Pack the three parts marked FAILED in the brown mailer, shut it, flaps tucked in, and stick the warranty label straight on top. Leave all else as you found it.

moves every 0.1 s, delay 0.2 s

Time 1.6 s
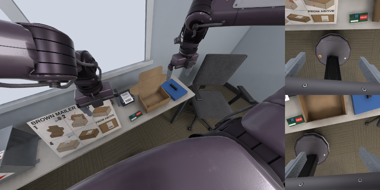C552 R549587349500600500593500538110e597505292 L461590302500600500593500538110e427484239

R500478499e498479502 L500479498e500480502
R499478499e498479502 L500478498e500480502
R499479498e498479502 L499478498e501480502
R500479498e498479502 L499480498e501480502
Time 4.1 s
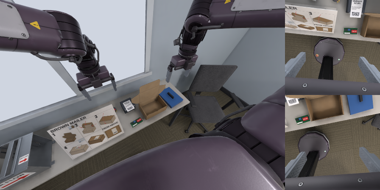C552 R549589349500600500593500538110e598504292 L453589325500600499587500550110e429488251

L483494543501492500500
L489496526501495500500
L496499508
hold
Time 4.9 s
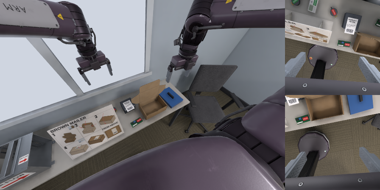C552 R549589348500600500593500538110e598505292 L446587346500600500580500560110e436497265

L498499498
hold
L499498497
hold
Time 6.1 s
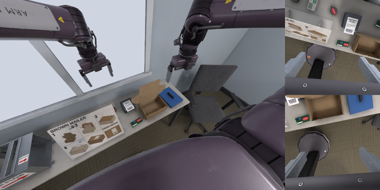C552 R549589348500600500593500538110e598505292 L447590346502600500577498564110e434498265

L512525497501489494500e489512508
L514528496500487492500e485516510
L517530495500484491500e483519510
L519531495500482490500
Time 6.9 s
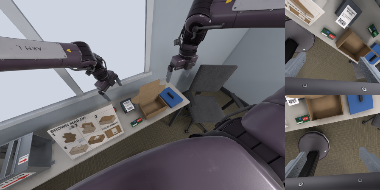C552 R549589348500600500593500538110e598505292 L461615343525597505539486591110e421511271

L529526491495470484500
L529522491494468483500
L528519491492466481500
L526516492490464480500e477539496
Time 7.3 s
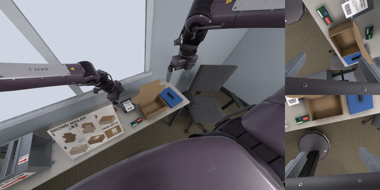C552 R549589348500600500593500538110e598505292 L474627340542590512495489599110e411523274

L523513492488462479500e480538494
L520509493486461478500
L516508493484460477500
L510507492483459475500
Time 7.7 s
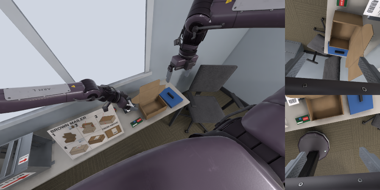C552 R549589348500600500593500538110e598505292 L486634337557578527443515581110e401540272

L505507491481459475500
L500507490479459474500
L495508489478458473500
L490509487478458473500
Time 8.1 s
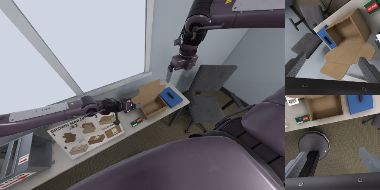C552 R549589348500600500593500538110e598505292 L490638335561565544422557525110e392558265

L486509485478458473500
L482510484478459473500
L479512482479459474500
L476513480480459475500
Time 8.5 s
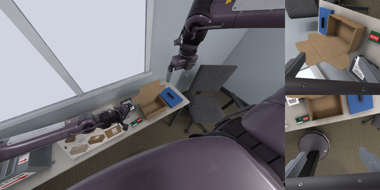C552 R549589348500600500593500538110e598505292 L485642329553560560457580458110e386573252

L473513478481459476500
L471513476482460476500
L470513474483461478500
L470513472485462480500
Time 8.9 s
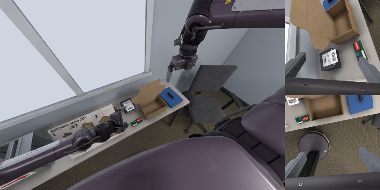C552 R549589349500600500593500538110e598505293 L474648321535563569524565428110e383583238

L471513470487463481500
L472512469488464483500
L473510468489466485500
L475509468490468487500
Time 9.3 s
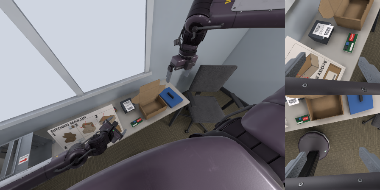C552 R549589349500600500593500538110e598505293 L461654309515571568578534447110e382587224

L476507469492469489500
L478506470493472491500
L481506471494475492500
L483504474495477493500
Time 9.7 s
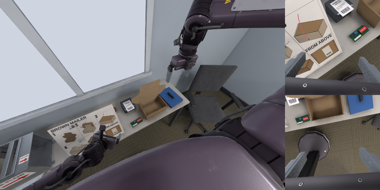C552 R549589349500600500593500538110e598505293 L450657296498580561599512488110e381587213

L486503476496480495500
L488502478497483496500
L490502481497485497500
L492501485498488498500
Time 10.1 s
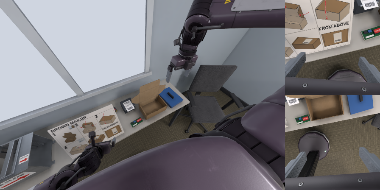C552 R549589349500600500593500538110e598505293 L443659285487584552598502521110e381585206

L495500488499492499500
L497500492499495499500
L499500496
L500501497500499500500
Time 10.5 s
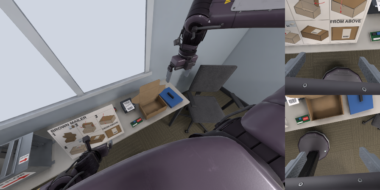C552 R549589349500600500593500538110e598505293 L439659279482586547593500536110e380584203

hold
hold
L501500498
hold
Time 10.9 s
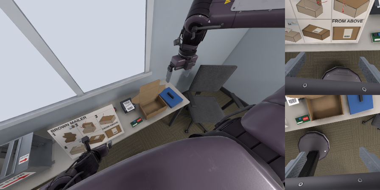C552 R549589349500600500593500538110e598505293 L439659279481587546593500538110e381584202

R501502499501499500500
R502507501
R504513503502498501500
R505519505503496502500
R505524506504495502500
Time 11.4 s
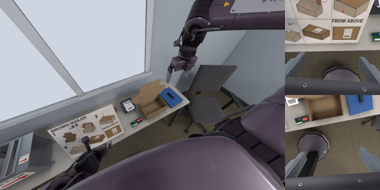C552 R549591350500600501592500539110e598505294 L439659279481587546593500538110e381584202

R506530506505495503500
R504535506506494504500
R502539505508494504500
R500542504509494505500
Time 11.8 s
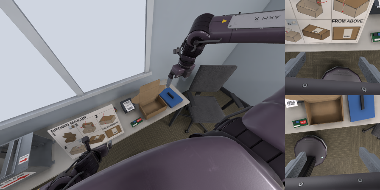C552 R552603353495600507589501546110e603512295 L439659279481587546593500538110e381584202

R496543502510494506500
R491542502512495507500
R486539502513497508500
R482532504515499509500
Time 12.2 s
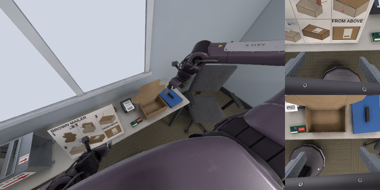C552 R551622355487597520584501554110e610524295 L439659279481587546593500538110e380584202

R480524507516501509500e514543491
R478515512517503508500e513546489
R479506516518506508500e509550488 Le500501499
R482499519518508507500e506551485
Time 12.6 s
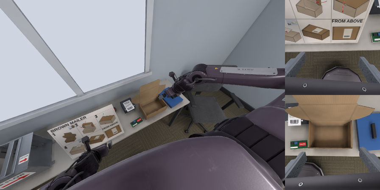C552 R543635358475588540584499554110e617541292 L439659279481587546593500538110e380584202

R486495519516510506500e502552484
R489494518514513505500e497553485
R493494515512515504500e492553484
R496496510509516503500e488552483
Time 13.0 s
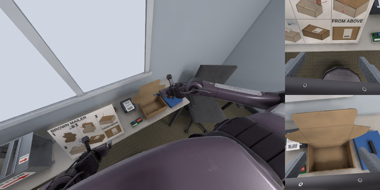C552 R535636367474573563591496542110e619563286 L439659279481587546593500538110e380584202

R499499504505516502500e484549484
R500502499502517501500e480546485
R500505494499517500500e477544485
R499507488495516500500e474540486
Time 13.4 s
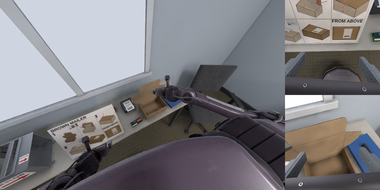C552 R534635371489565575598496518110e615585279 L439659279481587546593500538110e380584202

R497510484492514501500e473536487
R495511480491513501500e472532488
R493511477489511501500
R490511475488509502500
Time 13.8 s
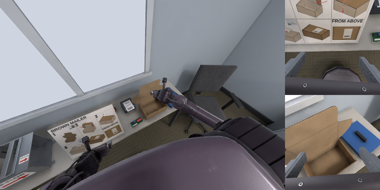C552 R533639366505571570600497496110e604603273 L439659279481587546593500538110e381584202

R488510475488508502500
R487509475487506503500e472519492
R486507476487505503500e473517492
R486506476489503503500e477513494
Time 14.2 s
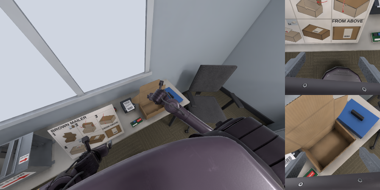C552 R529644355511583554598498483110e592614268 L439659279481587546593500538110e381584202

R488504480491502503500e481510495
R490503483492502502500e483508496
R491501486493501502500e486506498
R494501490495500502500
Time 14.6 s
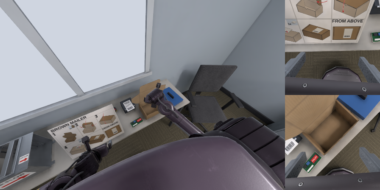C552 R523647346509591539598499478110e582619264 L439659279481587546593500538110e381584202

R497501494
R500500497499500500500
hold
hold
